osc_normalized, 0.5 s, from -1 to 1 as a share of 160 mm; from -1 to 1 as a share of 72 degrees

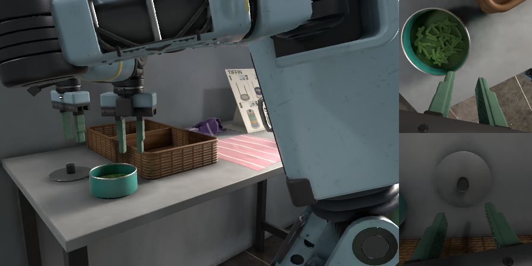R 584 -31 107, -1 -2 -100, 89 -45 0, 50. L 373 73 115, 0 0 -100, -99 -15 0, 28. Base. Camera 78 716 304, 21 -95 -22, -98 -21 0

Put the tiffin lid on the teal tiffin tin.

[0.028, 0.051, -0.135, 0.000, 0.000, 0.000, 0.17, 0.014, -0.063, -0.106, 0.000, -0.001, -0.007, 0.48, 0.000, 0.000, 0.000]
